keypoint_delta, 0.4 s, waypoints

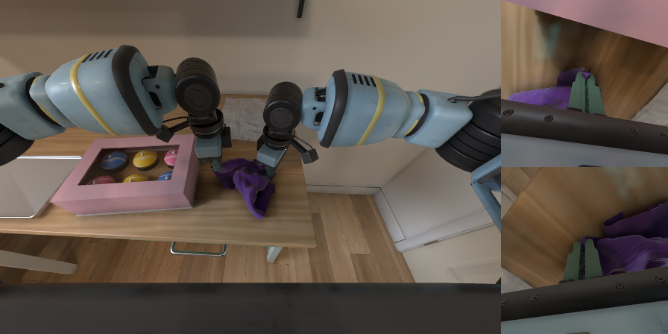R 61 389 288, -1 100 1, -50 1 -87, 4. L -87 346 275, 1 100 -1, -9 1 100, 2. Base. Head 0 52. Camera 403, 0 79 62, 100 0 0

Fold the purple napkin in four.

R503496501502500503499500494 L500494502500500496499500505 E500500
